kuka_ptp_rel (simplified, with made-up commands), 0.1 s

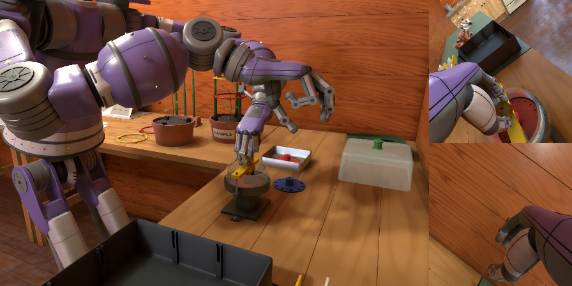R joints 78 29 -55 93 20 -59 46, 665 -73 304, 46 9 -88, 87 17 47, 40, tips 15 20 124, 24 74 125, 6 74 125, -10 40 66. L joints 97 43 -99 86 117 -52 -65, 482 112 143, 0 0 -100, 4 100 0, 23, tips 15 -27 124, 24 -65 126, 6 -65 125, -10 -42 56. Torso joints 488. Base. Camera 780 -630 434, -45 84 -30, 88 47 -1

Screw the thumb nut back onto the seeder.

R: PTP_REL {A1 -0.01, A2 0.04, A3 0.01, A4 0.06, A5 0.00, A6 -0.01, A7 0.01}
R: GRIP(39.7)
L: PTP_REL {A1 -0.41, A2 -4.32, A3 1.30, A4 -6.45, A5 0.64, A6 -8.88, A7 -10.56}
L: GRIP(8.2)
